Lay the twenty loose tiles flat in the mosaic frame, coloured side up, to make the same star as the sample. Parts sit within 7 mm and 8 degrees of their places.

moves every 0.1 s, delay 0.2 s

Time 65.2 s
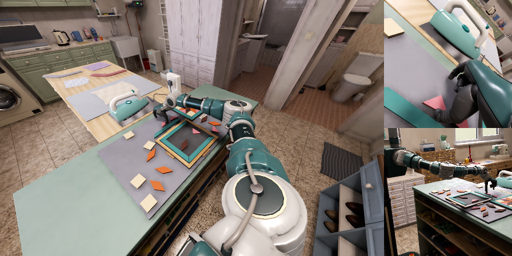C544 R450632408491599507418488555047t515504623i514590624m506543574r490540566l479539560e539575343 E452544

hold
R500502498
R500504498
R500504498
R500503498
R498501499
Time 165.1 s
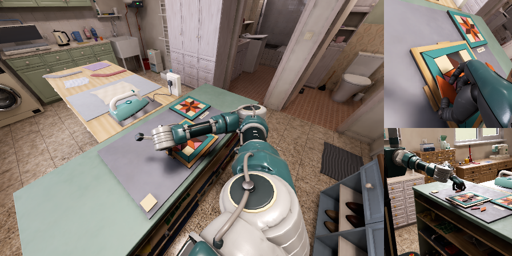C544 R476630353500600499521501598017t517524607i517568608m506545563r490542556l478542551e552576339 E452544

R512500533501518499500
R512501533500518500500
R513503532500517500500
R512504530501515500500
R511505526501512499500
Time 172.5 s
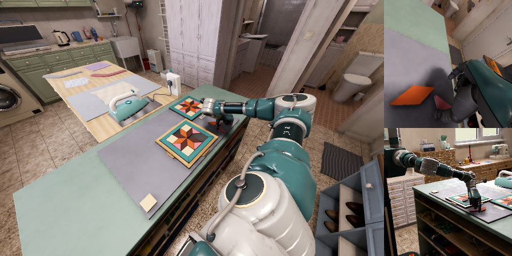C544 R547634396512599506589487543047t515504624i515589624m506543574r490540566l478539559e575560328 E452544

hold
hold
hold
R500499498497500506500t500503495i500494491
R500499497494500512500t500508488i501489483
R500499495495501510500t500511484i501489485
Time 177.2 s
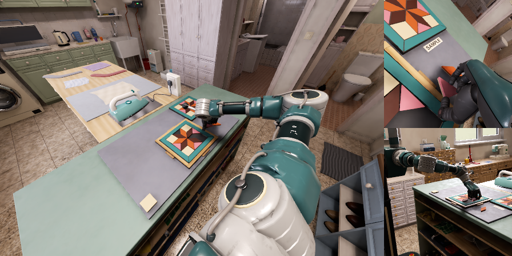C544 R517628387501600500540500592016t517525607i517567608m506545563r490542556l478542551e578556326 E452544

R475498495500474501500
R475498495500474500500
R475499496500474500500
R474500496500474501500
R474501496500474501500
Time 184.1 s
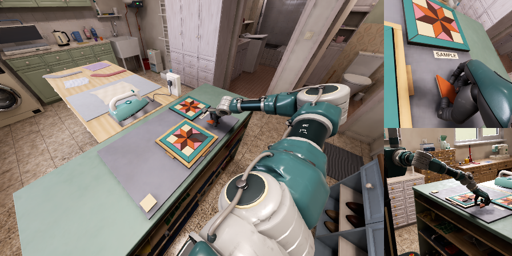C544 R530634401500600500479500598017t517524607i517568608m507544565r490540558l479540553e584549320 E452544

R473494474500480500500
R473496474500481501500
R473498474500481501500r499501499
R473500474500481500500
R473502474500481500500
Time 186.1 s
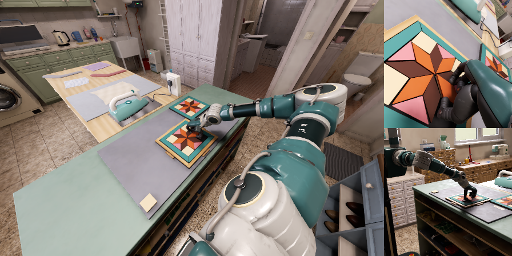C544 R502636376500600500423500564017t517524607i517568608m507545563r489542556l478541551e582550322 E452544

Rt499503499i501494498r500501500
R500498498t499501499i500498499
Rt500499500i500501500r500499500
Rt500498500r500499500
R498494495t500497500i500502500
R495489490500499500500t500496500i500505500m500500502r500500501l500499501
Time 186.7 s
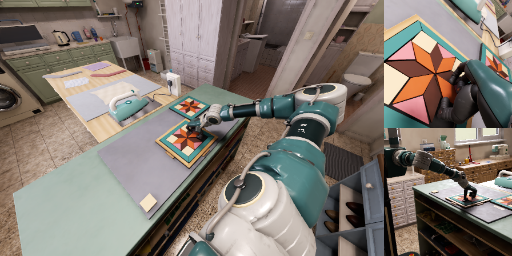C544 R502636376500600500423500564018t517524607i517568608m507545563r490542556l478541551e582550321 E452544

R489486479500495500500t499492502i499510500m500499506r500498503l501498503
R484486469500489500500t498492503i498510503m500500506r500499506l501499505
R479488459500482500500m500500506r500499504
R476489454500476500500m500500505r500500503l500500502
R474493450500472500500m500499504r500500502l500500502
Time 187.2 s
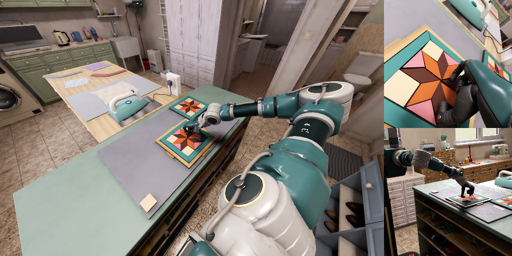C544 R498631369500600500419500559031t516515609i516578609m507544568r490540560l478540554e583548320 E452544

R473494450500471501500r500500502
R473497449499471500500m500500501r500500502l500500502
R474497449499472500500m500500501r500500502
R474499449499472500500r500500502l500500502
R474500450499472501500l501500501
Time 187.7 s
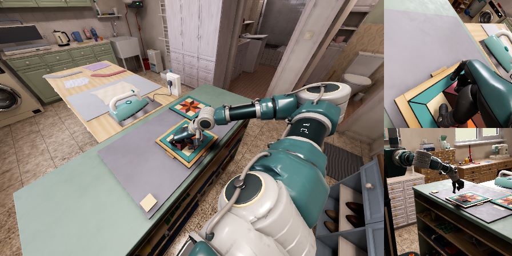C544 R483627343500600501401500510034t515513610i515581611m506543574r490540564l478540558e581552323 E452544

R473501450499472501500
R473502450500472500500l501499501
R474503450500472500500e468532519
R474505450500472500500
R474508451500472500500
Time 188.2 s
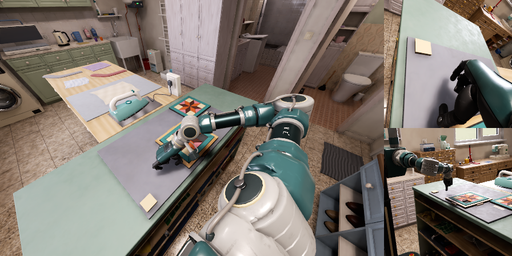C544 R470628318500600500408500461034t515513610i515581611m506543574r490540566l479539560e569567332 E452544

R475511451500473500500
R479513458499479500500
R483515466500487500500
R490515478500494500500
R495513487
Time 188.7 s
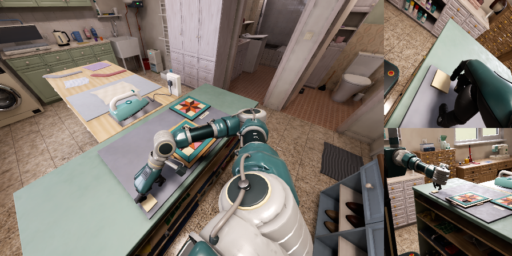C544 R458634295500600500433500426034t515513610i515581611m506543574r490540566l479539560e548584339 E452544

R499507495
hold
R500500499
hold
hold
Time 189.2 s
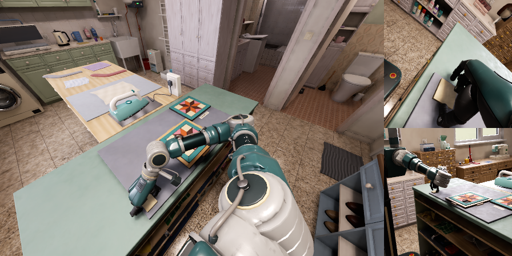C544 R456638291500600500435500424034t515513610i515581611m506543574r490540566l479539560e545587338 E452544

hold
R500504499
R500508499
R500507499
hold
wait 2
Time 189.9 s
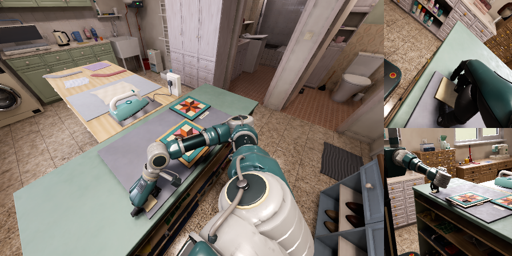C544 R456641291500600500435500424034t515513610i515581611m506543574r490540566l479539560e545588338 E452544

R500500498t501505497i501495497
R500501498500499501500
Ri501496497
R500501498500500500500t500499500i500502500
Rt500501500i500499500m500500499r500500499l500501499
Rt500504500i500496500m500500497r500500497l500500498
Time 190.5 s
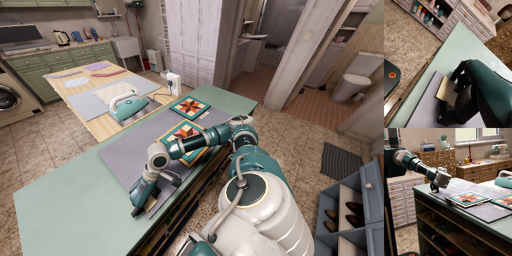C544 R456641291499600500436500423028t516517607i516577608m506543574r490540566l479539560e545588338 E452544

Rt500506499i500494499l501500497
Rm500500497r500500497l501500497
Rt501508498i501493497m500500497r500500497
R500498499m500500497r500500497l501500497
R501493501m500500497r500500497l500500498
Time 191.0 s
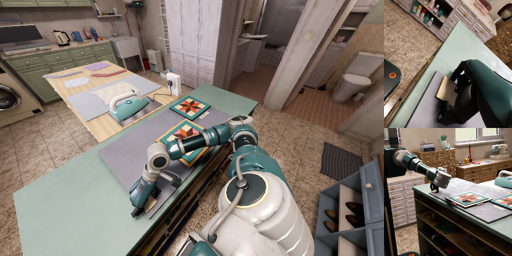C544 R456641291500600500436500423027t516518607i516576608m507543571r490540562l479539556e545588338 E452544

R504487505m500500497r500501497l500500498
R510482513m500500497r500501497l500500498
R517481523
R524482534m500500497r500501498l500501498
R529485541
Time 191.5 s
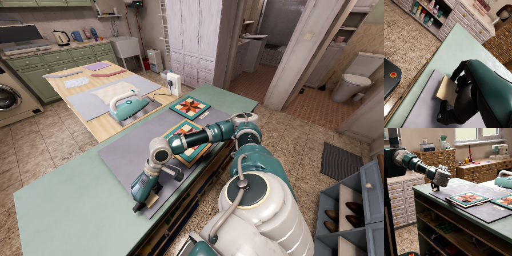C544 R460635296500600500436500423026t516518607i516576608m507543565r490541558l479539553e551582338 E452544

R532489544500500499500
R532492545m500502499r499501499l500501499
R532494545499500499500
R532496546
R532497546
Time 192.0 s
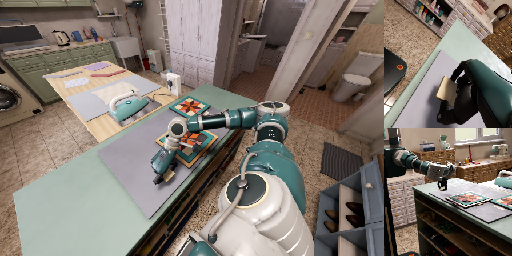C544 R475629319500600499436499424027t516518607i516576608m507545563r490542556l478541551e567568333 E452544

R532499545
R532500545500499499500
R533500546
R533501546500500499500
R533503545
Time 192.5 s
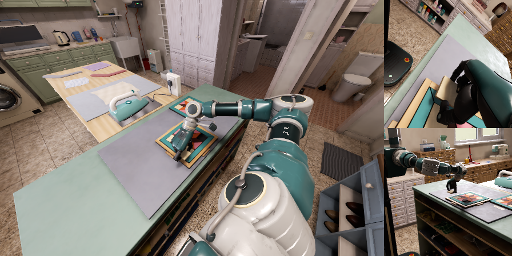C544 R492628343500600498436499423027t516518607i516576608m507545563r490542556l478541551e574561329 E452544

R532504545500500499500
R531505544
R527506538
R522507530
R515507520
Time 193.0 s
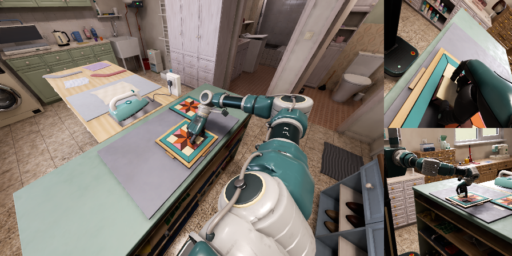C544 R508631366501600498436499423027t516518607i516576608m507545563r490542556l478541551e573563330 E452544

R509506511
R504504504
hold
R500500499500500499500
hold
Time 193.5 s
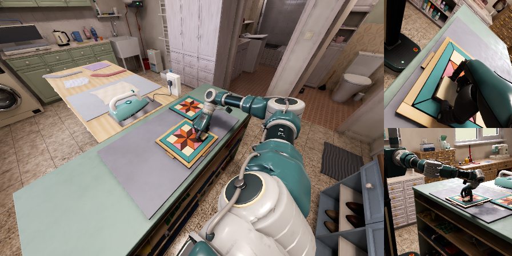C544 R513634372501600498436499423027t516518607i516576608m507545563r490542556l478541551e571565331 E452544

hold
R500501499502500501500
R500503499503499503500
R501504498
R501504498
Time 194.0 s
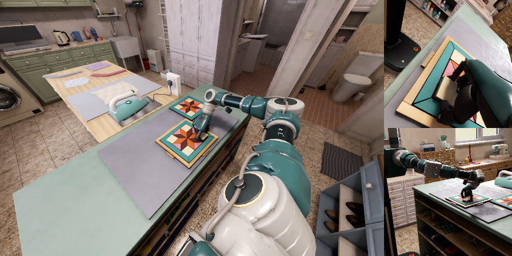C544 R513634372500600500436500423027t516518607i516576608m507545563r490542556l478541551e571565331 E452544

R500503499501500500500
hold
hold
R500499498
hold
hold
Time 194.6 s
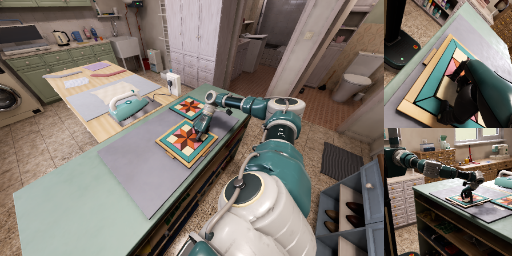C544 R513636372499600501437500423027t516518607i516576608m507545563r490542556l478541551e571565331 E452544

Rt500504499i501496499
R500498498t500499500i500499500
Ri500501500
R500497499t499498501i499502500
R500494499t500498501i500502501
R500490499t499497502i499502502m500500501
R500485498t499497502i499502503m500499505r500498503l501498502
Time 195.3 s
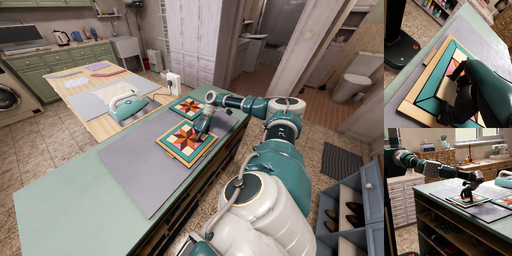C544 R513635372499600501437500423030t516516607i516578608m507545563r490542556l478541551e571565331 E452544

R500482498m500499506r500499506l501498505
R500484498m500500506r500499505
R500487499m500500506
Rm500499505r500500502l500501503
R500497499r500500502
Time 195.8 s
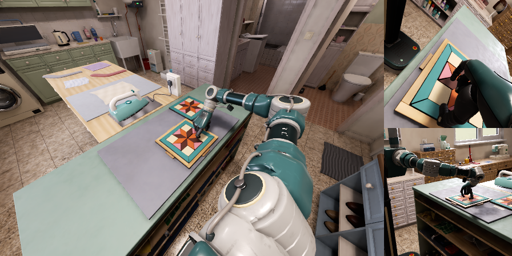C544 R513628372499600501437500423034t515513610i515580611m507545569r490541561l479539555e573562330 E452544

Rr500500502l500500503
Rm500500501r500500502
R500498499t500497504i500503504r500500502
R502490501500501500500t500494511i500509513r500500502
R505482504500502500500t500489513i500510513
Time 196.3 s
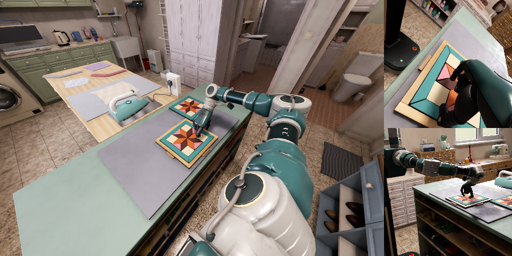C544 R513627372499600501437500423035t515512611i515581612m507544574r490540565l478539559e573562330 E452544

R511476511500506500500t500484510i500515508
R516475517500511500500t500483503i501511502
R520476523500515500500t502489499i501511498
R522478525500517500500t500493498
R523480526500518499500
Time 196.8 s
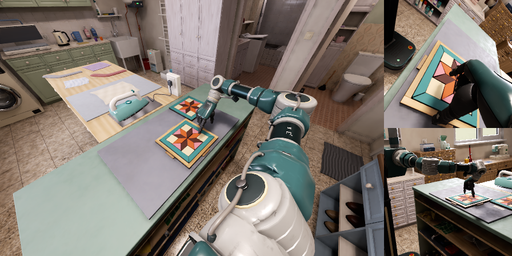C544 R519616380499600501426500432066t516491624i515600625m507544574r490540566l478539559e574560329 E452544

R524482527500518499500t499498500
R525483528500518499500
R525485527500518500500
R522488525500516499500
R519490521500513499500
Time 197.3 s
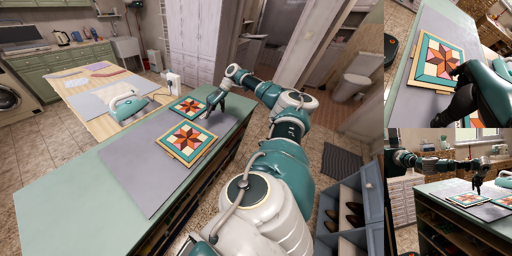C544 R532607394499600500409499459070t515488623i516601625m507544574r490540566l478539559e573560329 E452544

R514493516501508499500e488504508
R511496510501505500500
R506497504
hold
R500499498
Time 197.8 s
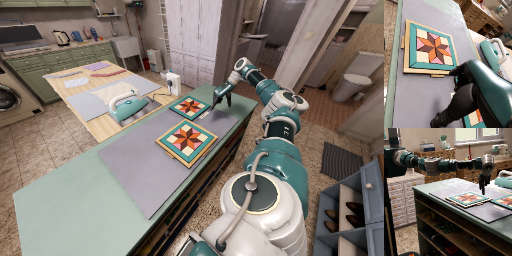C544 R539605402499600500404499473070t515488623i516601625m507544574r490540566l478539559e569561332 E452544

hold
hold
hold
hold
hold
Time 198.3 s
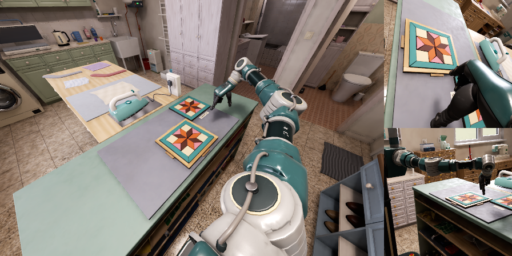C544 R539605403500600500404500472070t515488623i516601625m507544574r490540566l478539559e569561332 E452544

hold
hold
hold
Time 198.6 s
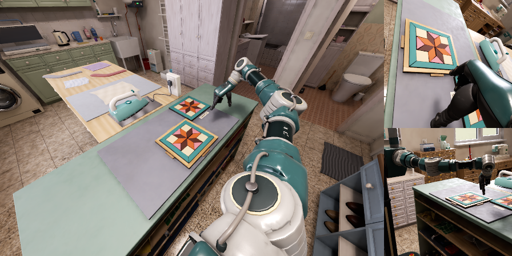C544 R539605403500600500404500472070t515488623i516601625m507544574r490540566l478539559e569561332 E452544

hold
hold
hold
hold
hold
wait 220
done
